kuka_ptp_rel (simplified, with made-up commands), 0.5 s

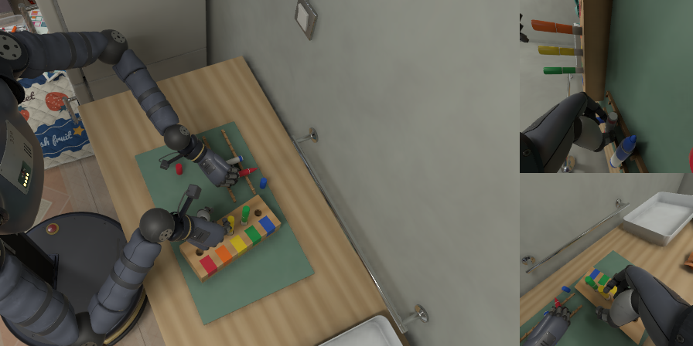R joints 25 20 -29 121 17 -91 97, 533 -80 198, 24 66 -71, 76 -59 -29, 16, tips 15 25 124, 15 69 125, 6 44 70, -10 40 62, -22 40 57. L joints 49 39 -84 94 3 -33 7, 596 114 32, 67 23 -70, -33 95 0, 5, tips 15 -31 124, 16 -60 125, 6 -43 73, -10 -40 65, -22 -39 59. Torso joints 695. Base. Camera 491 -528 1302, 13 45 -88, 99 -12 9

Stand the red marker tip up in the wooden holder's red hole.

R: PTP_REL {A1 19.98, A2 -8.94, A3 -1.17, A4 -26.20, A5 26.53, A6 -10.11, A7 16.07}
R: GRIP(16.0)
R: SET_middle({middle_x 0.5, middle_y -0.1, middle_z 3.7})
R: SET_ring({ring_x 0.0, ring_y 0.4, ring_z 2.8})
R: SET_little({little_x 0.8, little_y -0.1, little_z 0.9})
L: PTP_REL {A1 7.99, A2 11.83, A3 -3.31, A4 14.05, A5 0.86, A6 13.83, A7 -9.41}
L: GRIP(0.0)
L: SET_thumb({thumb_x 0.3, thumb_y -4.9, thumb_z -1.5})
L: SET_index({index_x 0.6, index_y 3.8, index_z -1.2})
L: SET_middle({middle_x 0.1, middle_y -0.3, middle_z -3.5})
L: SET_ring({ring_x 0.1, ring_y 0.1, ring_z -3.8})
L: SET_little({little_x 0.6, little_y -0.3, little_z -2.4})
